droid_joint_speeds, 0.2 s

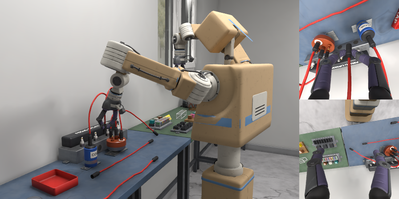R joints 152 7 -126 85 -73 62 67, 375 -165 341, 0 0 -100, 0 100 0, 126, tips 0 -74 146, 0 74 147. L joints 125 47 -117 115 -71 -2 60, 453 329 167, 39 4 -92, 8 99 8, 9, tips 0 12 144, 0 -13 146. Torso joints 503. Base. Camera -434 1111 465, 62 -77 -15, -78 -63 0

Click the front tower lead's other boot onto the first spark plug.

[0.00, 0.00, 0.00, 0.00, 0.00, 0.00, 0.00, 0.00, 0.000, 0.000, 0.000, 0.000, 0.000, 0.000, -0.17, -0.15, 0.00, -0.73, 0.13, 0.11, -0.41, 1.00, 0.000, 0.000, 0.000, 0.000, 0.000, 0.000, 0.000, 0.000, 0.000, 0.00]
